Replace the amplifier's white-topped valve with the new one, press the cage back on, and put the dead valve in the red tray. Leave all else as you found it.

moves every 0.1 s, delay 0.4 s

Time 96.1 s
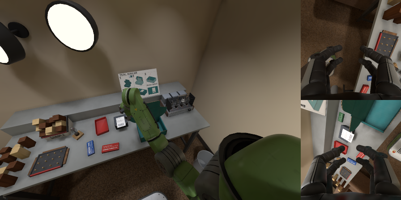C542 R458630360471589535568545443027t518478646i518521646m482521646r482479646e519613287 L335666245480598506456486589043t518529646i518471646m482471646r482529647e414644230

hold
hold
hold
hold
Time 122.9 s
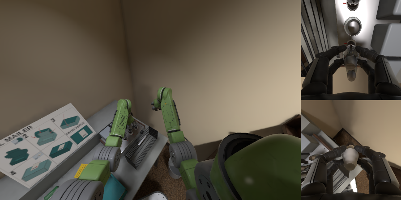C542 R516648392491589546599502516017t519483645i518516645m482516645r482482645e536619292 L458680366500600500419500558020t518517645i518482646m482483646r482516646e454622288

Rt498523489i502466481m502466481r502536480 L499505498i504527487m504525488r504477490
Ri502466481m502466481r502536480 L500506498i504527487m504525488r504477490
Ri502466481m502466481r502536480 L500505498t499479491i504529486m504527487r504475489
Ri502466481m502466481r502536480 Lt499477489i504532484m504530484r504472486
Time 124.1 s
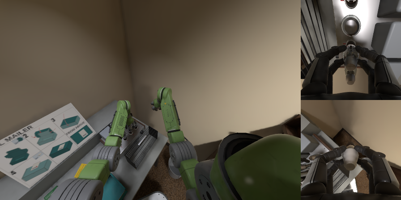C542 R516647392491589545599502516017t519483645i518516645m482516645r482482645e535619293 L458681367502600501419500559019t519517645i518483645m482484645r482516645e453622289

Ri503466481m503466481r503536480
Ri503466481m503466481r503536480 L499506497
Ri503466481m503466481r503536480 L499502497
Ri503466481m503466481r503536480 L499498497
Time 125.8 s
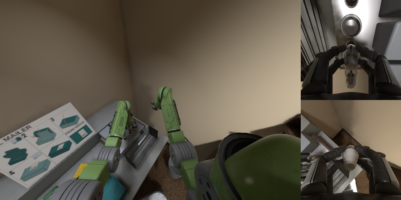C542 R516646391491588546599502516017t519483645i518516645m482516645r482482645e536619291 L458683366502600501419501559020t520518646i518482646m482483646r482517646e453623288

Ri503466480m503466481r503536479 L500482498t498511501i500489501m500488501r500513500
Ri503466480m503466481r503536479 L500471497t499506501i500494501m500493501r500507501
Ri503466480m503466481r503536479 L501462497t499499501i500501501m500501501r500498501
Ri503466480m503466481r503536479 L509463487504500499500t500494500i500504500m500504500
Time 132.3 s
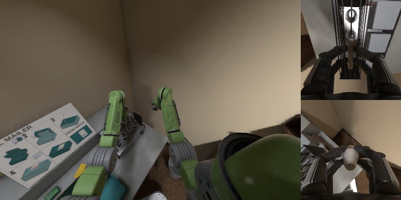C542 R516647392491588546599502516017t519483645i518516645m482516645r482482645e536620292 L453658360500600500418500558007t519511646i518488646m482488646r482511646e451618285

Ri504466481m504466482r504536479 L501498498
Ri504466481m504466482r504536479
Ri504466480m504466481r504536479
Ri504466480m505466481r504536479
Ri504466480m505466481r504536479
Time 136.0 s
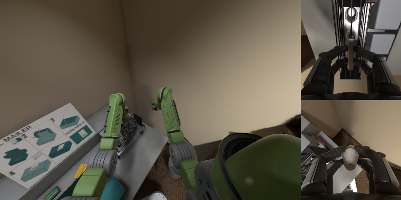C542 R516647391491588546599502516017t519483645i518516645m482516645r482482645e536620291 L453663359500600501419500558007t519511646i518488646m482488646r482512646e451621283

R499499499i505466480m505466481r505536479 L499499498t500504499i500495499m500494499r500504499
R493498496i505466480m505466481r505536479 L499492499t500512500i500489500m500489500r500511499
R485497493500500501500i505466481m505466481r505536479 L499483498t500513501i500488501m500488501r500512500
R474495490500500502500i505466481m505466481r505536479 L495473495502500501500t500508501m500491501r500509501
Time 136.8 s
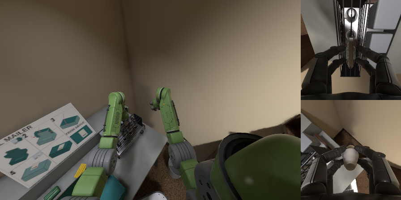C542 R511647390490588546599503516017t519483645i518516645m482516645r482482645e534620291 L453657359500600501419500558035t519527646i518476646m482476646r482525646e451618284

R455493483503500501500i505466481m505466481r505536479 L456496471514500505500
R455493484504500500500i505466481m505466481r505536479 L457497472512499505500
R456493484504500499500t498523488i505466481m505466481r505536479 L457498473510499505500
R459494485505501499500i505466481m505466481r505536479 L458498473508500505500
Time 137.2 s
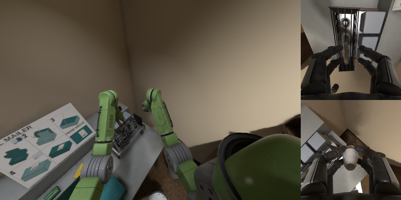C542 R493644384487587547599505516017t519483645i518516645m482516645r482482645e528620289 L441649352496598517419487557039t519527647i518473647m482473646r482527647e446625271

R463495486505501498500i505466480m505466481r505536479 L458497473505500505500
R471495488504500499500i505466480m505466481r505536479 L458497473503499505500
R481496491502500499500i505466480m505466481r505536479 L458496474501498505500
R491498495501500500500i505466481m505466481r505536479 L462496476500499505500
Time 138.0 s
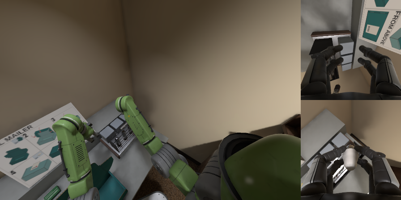C542 R462639374491582557599500515017t518483645i518516645m482516645r482482645e516619287 L404646330483591539422464551039t519527647i518472647m482472646r482527647e438637250

Ri505466481m505466481r505536479
Ri505466481m505466481r505536479 Le504491493
Ri505466481m505466481r505536479
Ri505466481m505466481r505536479
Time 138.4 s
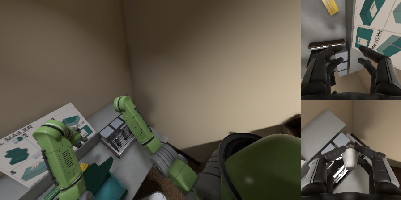C542 R462640374491582557599501515017t518483645i518516645m482516645r482482645e516619287 L392645324479590538423461550039t519527647i518472647m482472646r482527647e436637248

Ri505466481m505466481r505536479
Ri505466481m505466481r505536479
R502499499i505466481m505466481r505536479 L501499500
R503500499i505466481m505466481r505536479 L502499501
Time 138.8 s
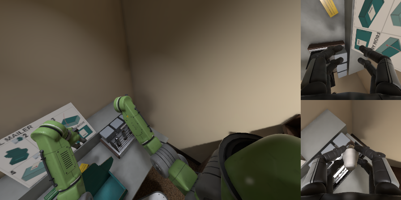C542 R462640374491582557599501515017t518483645i518516645m482516645r482482645e516619287 L392645324478590537423461550039t519527647i518472647m482472646r482527647e436636248

Ri505466481m505466481r505536479
Ri505466481m505466481r505536479
Ri505466481m505466481r505536479
Ri505466481m505466481r505536479
Ri505466481m505466481r505536479 Le503495496 B500501502
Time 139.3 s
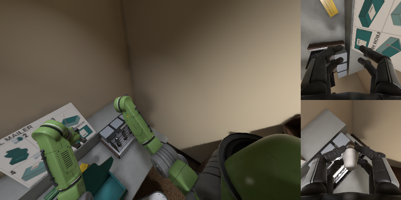C542 R463640374491582557599501515017t518483645i518516645m482516645r482482645e516619286 L392645324478590537423461550039t519527647i518472647m482472646r482527647e436636248

Ri505466481m505466481r505536479e499501501 Le503493495 B499503508
Ri505466481m505466481r505536479 B497508517
R500498499501500499500i505466481m505466481r505536479 B495513527
R498498497i505466481m505466481r505536479 L498499497501500500500 B493517537
Ri505466481m505466481r505536479 B491520546
Ri505466481m505466481r505536479 B489524554
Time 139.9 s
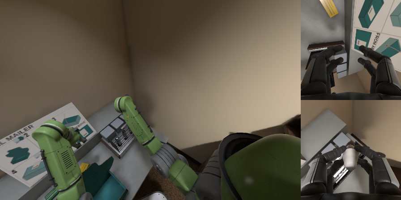C542 R462641374490582557599501515017t518483645i518516645m482516645r482482645e515621285 L392646324478590537423461550039t519527647i518472647m482472646r482527647e436635245

Ri505466481m505466481r505536479 B488527561
Ri505466481m505466481r505536479 B487530567
Ri505466481m505466481r505536479 B485532572
Ri505466481m505466481r505536479 L500499498 B484534575
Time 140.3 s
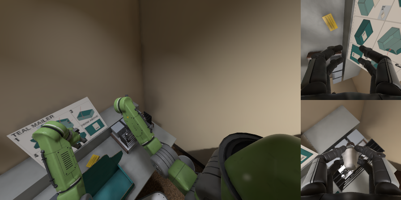C542 R462641374491582557599500516017t518483645i518516645m482516645r482482645e513621285 L392646324478590538423460550039t519527647i518472647m482472647r482527647e435635243

Ri505466481m505466481r505536479 B484534578
Ri505466481m505466481r505536479 B484535580
Ri505466481m505466481r505536479 B483535580
Ri505466481m505466481r505536479 L502499499 B483535579
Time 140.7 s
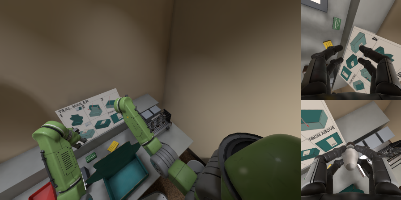C542 R463641374491582557599500515017t518483645i518516645m482516645r482482645e513621284 L392646324478590538423460550039t519527647i518472647m482472646r482527647e435635242

Ri505466481m506466481r505536479 B484534577
Ri505466481m506466481r505536479 B485533574
Ri505466481m506466481r505536479 B486531569
Ri505466481m506466481r505536479 B488528562
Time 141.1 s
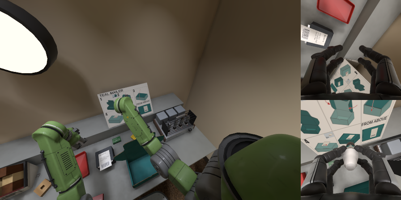C542 R463641374492582557599500515017t518483645i518516645m482516645r482482645e513621285 L393646324478590538423460550039t519527647i518472647m482472647r482527647e436635243

Ri505466481m506466481r505536479 B489524556
Ri505466481m506466481r505536479 B491521548
R503499500500500501500i505466481m506466481r505536479 B493518540
R503499500i505466481m506466481r505536479 B494514530
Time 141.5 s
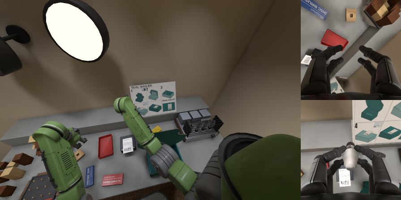C542 R463640374492582557599499515017t518483645i518516645m482516645r482482645e514621286 L393646324478590538423460550039t519527647i518472647m482472647r482527647e436635244

Ri505466481m506466481r505536479 B496509521
Ri505466481m506466481r505536479 B498505511
Ri505466481m506466481r505536479
Ri505466481m506466481r505536479
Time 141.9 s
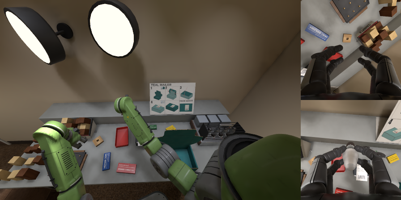C542 R463640374491582557599500515017t518483645i518516645m482516645r482482645e516621287 L393646324478590538423460550039t519527647i518472647m482472646r482527647e437635246

R502500500i505466481m506466481r505536479
Ri505466481m506466481r505536479
Rt498523489i506466481m506466481r505536479
Ri506466481m506466481r505536479
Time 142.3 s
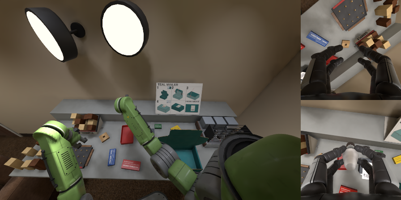C542 R463640375491582557599500515017t518483645i518516645m482516645r482482645e517621287 L393646325478590538423460550039t519527647i518472647m482472646r482527647e438635247

Ri506466481m506466481r505536479
R501499499i506466481m506466481r505536479
Ri506466481m506466481r505536479
Ri506466481m506466481r505536479
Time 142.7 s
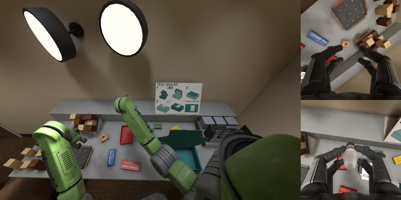C542 R463641374491582557599500515017t518483645i518516645m482516645r482482645e516621286 L392646324478590538423460550039t519527647i518472647m482472647r482527647e437635246

R499503498i506466481m506466481r505536479e498505502 Le498504504
R495510496499500501500i506466481m506466481r505536479
R490519495498500502500i506466481m506466481r505536479
R486528493497499503500i506466481m506466481r505536479
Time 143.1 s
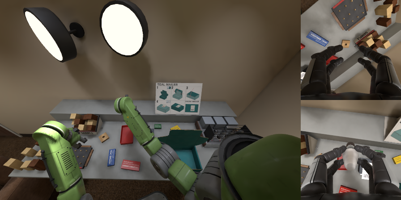C542 R463641374491582557599500515017t518483645i518516645m482516645r482482645e516621287 L392646324478590538423460550039t519527647i518472647m482472647r482527647e437635247

R483536491497499503500i506466481m506466481r505536479
R481540490499500501500i506466481m506466481r505536479
R480540490501501500500i506466481m506466481r505536479
R481537490502502499500i506466481m506466481r505536479
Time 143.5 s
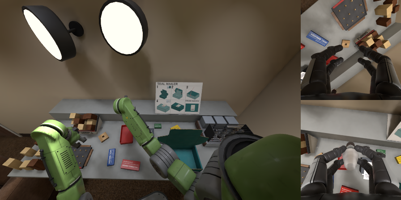C542 R460644373490582556599502515017t518483645i518516645m482516645r482482645e515622286 L392644324478590538423460550039t519527647i518472647m482472646r482527647e437635247

R484531491503501498500i506466481m506466481r505536479
R488521494503501498500i506466481m506466481r505536479
R494512496i506466481m506466481r505536479
R498504498501500500500i506466481m506466481r505536479
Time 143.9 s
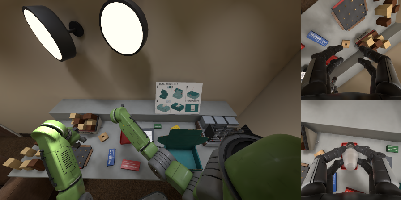C542 R450663369489583554599503515017t518483645i518516645m482516645r482482645e513628284 L392644324478590538423460550039t519527647i518472647m482472647r482527647e437635247

Ri506466481m506466481r505536479
R502499499i506466481m506466481r505536479
Ri506466481m506466481r505536479
R502503500i506466481m506466481r505536479
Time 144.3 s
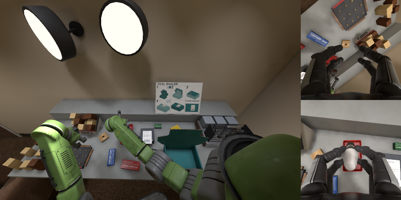C542 R446671367493582557599500513017t518483645i518516645m482516645r482482645e511629284 L392644324478590538423460550039t519527647i518472647m482472646r482527647e437635247

R502510501501500500500i506466481m506466481r505536479
R503519503503500501500i506466481m506466481r505536479
R503527505505501501500i506466481m506466481r505536479
R504534506505501501500i506466481m506466481r505536479
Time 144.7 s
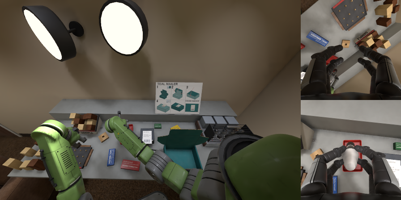C542 R446671367492582557599500513017t518483645i518516645m482516645r482482645e511629283 L392644324478590538423460550039t519527647i518472647m482472647r482527647e437635247

R504539505504500501500i506466481m506466481r505536479
R503538503503500501500i506466481m506466481r505536479
R502532501i506466481m506466481r505536479
R501523500t499512495i503481492m503481492r503520491
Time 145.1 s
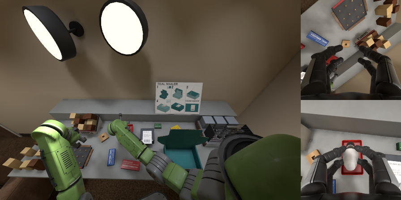C542 R447682369493579561599500512017t518483645i518516645m482516645r482482645e512633283 L392644324478590538423460550039t519527647i518472647m482472646r482527647e437635247

R501516499501500500500t501500500i500499500m500499500r500501500
R502509499t500499500i500501500m500501500r500499500
R501503499
hold
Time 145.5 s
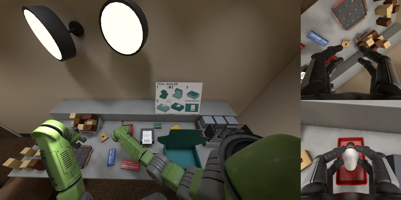C542 R447697371492577563599500512017t518483645i518516645m482516645r482482645e511636283 L392644324478590538423460550039t519527647i518472647m482472646r482527647e437635247

hold
R501501498
R502506494
R502511492i500498499r500502499
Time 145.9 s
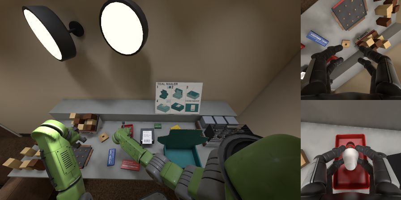C542 R447701371493577564599500512022t519480645i518518646m482519646r482480646e511636283 L392644324478590538423460550039t519527647i518472647m482472646r482527647e437635247

R502512493m500498499
R502512494t499495500i500506500m500506500r500496500
R502513494t499489500i500511500m500512500r500491500
R501509496t499487501i500513501m500513500r500489501
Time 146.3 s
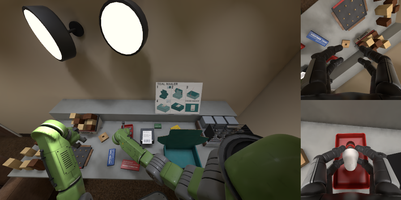C542 R447702370492577564599500512022t519480645i518519646m482519646r482480646e511637283 L392644324478590538423460550039t519527647i518472647m482472646r482527647e437635247

Rt500493501i500508501m500508500r500493501
R501500499t501499501i500503501m500502501
Rt501502501
Ri500499500
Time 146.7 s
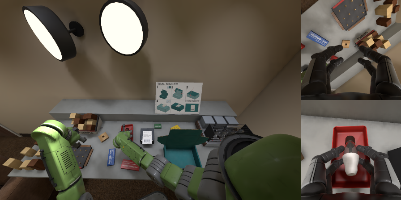C542 R448708367493577564599500512037t518473645i518525646m482526646r482474646e511638282 L392644324478590538423460550039t519527647i518472647m482472647r482527647e437635247

R502495499t500501500
R501487499
R501479498
R501474497
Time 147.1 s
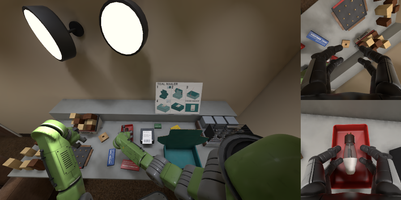C542 R448709367492577564599500512045t519469647i518531647m482530647r482471646e511638282 L392644324478590538423460550039t519527647i518472647m482472647r482527647e437635247

R502469495498500500500t500494500i500505500m500506500r500495500
R502463494495500500500t500489500i500510500m500511500r500490500
R502459493493500499500
R502455492492500498500t500495500
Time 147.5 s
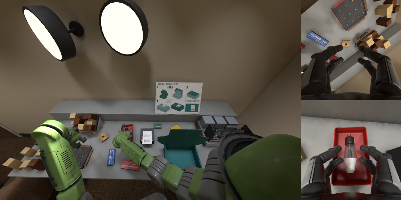C542 R448702366492577564599500512044t519470647i518530646m482530647r482470646e513638280 L392644324478590538423460550039t519527647i518472647m482472646r482527647e437635247

R501455491491500498500
R501458492491500499500
R501465493493501499500
R502474495495501499500
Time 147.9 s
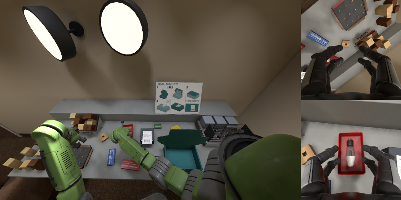C542 R448688364492580559599501512061t519461647i518538647m482538647r482462647e514635280 L392644324478590538423460550039t519527647i518472647m482472647r482527647e437635247

R502484497497500499500
hold
hold
hold
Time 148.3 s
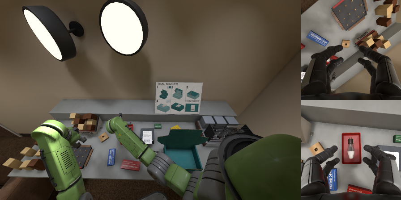C542 R449670360494587549599501512064t519460647i518540646m482541647r482460646e512628282 L392644324478590538423460550039t519527647i518472647m482472646r482527647e437635247

hold
R501499499
hold
hold
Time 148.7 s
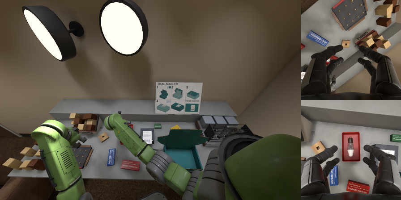C542 R449667360494588547599500512064t519460647i518540646m482541647r482460646e512627283 L392644324478590538423460550039t519527647i518472647m482472646r482527647e437635247

hold
hold
hold
hold
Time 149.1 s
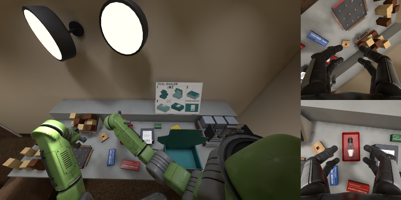C542 R449667360494588547599500512064t519460647i518540646m482541647r482460646e512627283 L392644324478590538423460550039t519527647i518472647m482472646r482527647e437635247

hold
hold
hold
hold
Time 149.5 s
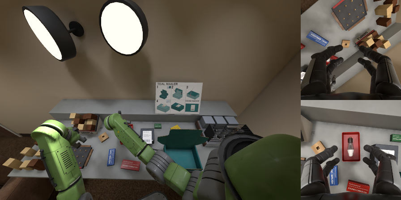C542 R449667360494588547599500512064t519460647i518540646m482541647r482460646e512627283 L392644324478590538423460550039t519527647i518472647m482472646r482527647e437635247

done
